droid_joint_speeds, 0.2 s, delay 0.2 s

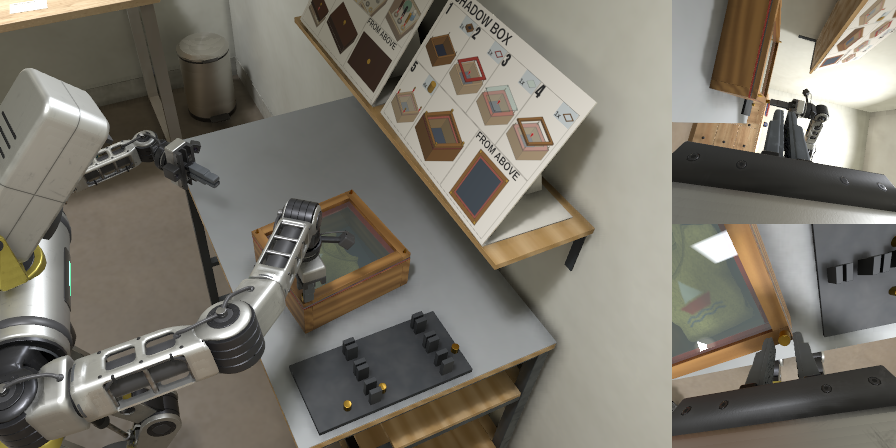R joints 97 1 -102 62 -78 83 -128, 510 26 935, 0 0 -100, 13 -99 0, 24. L joints -27 46 34 101 -43 65 7, 382 371 965, 64 -77 -4, 2 -3 100, 4. Torso joints 387. Base. Camera 341 -751 1945, 20 67 -72, 96 -28 0

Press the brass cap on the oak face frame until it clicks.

[-0.05, 0.00, -0.02, 0.01, -0.03, -0.05, 0.01, 0.78, 0.00, 0.00, 0.00, 0.00, 0.00, 0.00, 0.00, 0.94, 0.000, 0.000, 0.000, 0.00]
